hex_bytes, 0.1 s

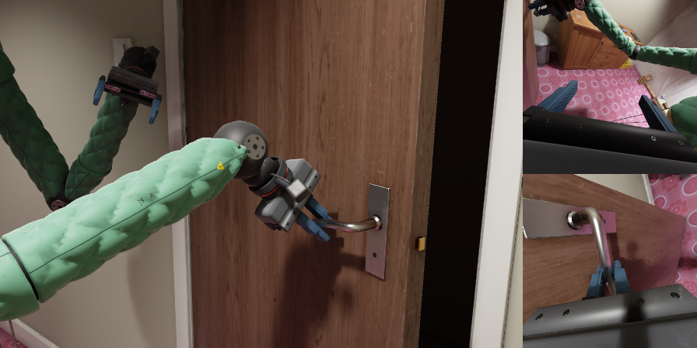R 107 272 801, 67 69 27, -51 69 -51, 16. L -296 96 1092, 5 45 -89, -91 -35 -23, 110. Camera 1266, 0 22 98, 100 0 0

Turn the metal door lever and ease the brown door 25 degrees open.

7F08777557ED7E2889FFA800800800800800800000
